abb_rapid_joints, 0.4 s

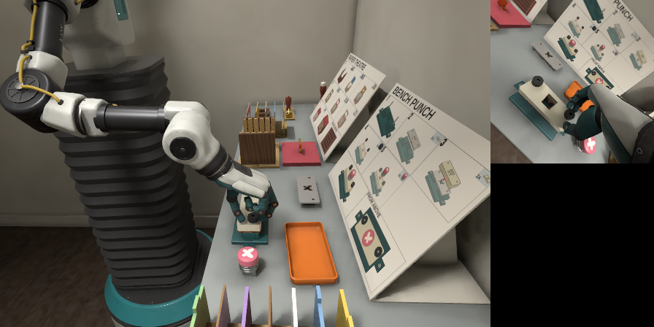R joints -3 48 87 56 -50 -14, 424 -496 70, -1 0 -100, 99 15 -1, 27, tips 14 26 125, 24 68 126, 6 68 125, -10 39 62, -21 40 57. Torso joints 451. Base. Camera 439 -999 460, -3 88 -47, 100 0 -7
MoveAbsJ [-2.9,48.2,87.3,56.5,-49.5,-14.1], vmax, fine, tool0;
g_MoveTo 26.7;
Set_thumb [14.3,26.2,124.5];
Set_index [23.7,68.0,125.7];
Set_middle [6.4,67.8,125.0];
Set_ring [-10.0,39.4,61.9];
Set_little [-21.4,39.6,56.9];
Set_torso [451.3];
Set_base [0.0,0.0,0.0];

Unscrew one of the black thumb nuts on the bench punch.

MoveAbsJ [-3.9,37.7,92.0,16.2,-56.3,36.5], vmax, fine, tool0;
g_MoveTo 26.5;
Set_thumb [14.5,26.2,124.5];
Set_index [23.8,68.0,125.7];
Set_middle [6.5,67.9,125.0];
Set_ring [-10.0,39.4,63.9];
Set_little [-21.0,39.5,58.1];
Set_base [-0.1,-0.1,0.0];
